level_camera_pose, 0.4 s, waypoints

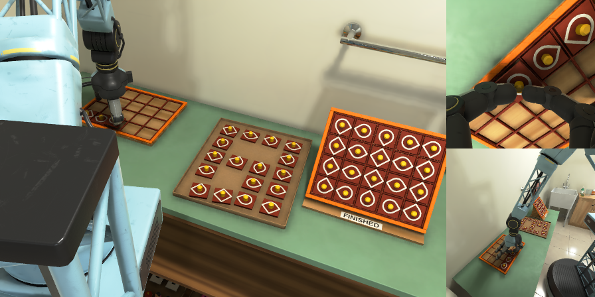R -305 734 1011, -3 100 8, -38 -8 92, 6, tips 0 -17 158, 30 111 168, 0 12 160, -30 111 168. Camera 772, 2 64 77, 100 -4 0
R424683503497600508462492592006t500500500i500500500m500500500r500500500

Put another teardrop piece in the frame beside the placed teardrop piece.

R424686503497600508462492592002t500502499i500501499m500498499r500506495
